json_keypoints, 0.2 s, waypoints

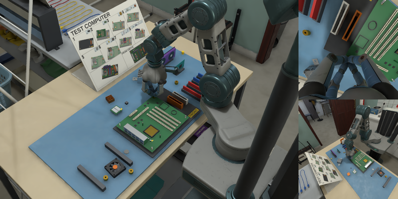R 489 -57 67, 0 0 -100, 27 96 0, 4, tips 0 -11 157, 11 0 158, 0 11 157, -12 0 157. Base. Camera -167 724 1070, 46 -52 -72, -75 -66 1
{"arm": {"points": [489.0, -57.1, 187.4, 485.5, -68.8, 67.4, 491.9, -46.1, 67.4], "thumb": [0.0, -11.3, 156.8], "index": [11.3, 0.0, 157.8], "middle": [0.0, 11.3, 156.7], "ring": [-11.9, 0.0, 156.7]}, "base": [0.0, 0.0, 0.000]}

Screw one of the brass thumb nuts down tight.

{"arm": {"points": [489.0, -57.4, 186.6, 491.4, -67.5, 66.6, 486.5, -48.1, 66.5], "thumb": [0.0, -9.0, 156.1], "index": [6.1, 0.0, 155.3], "middle": [0.0, 7.5, 155.6], "ring": [-8.1, 0.0, 155.7]}}
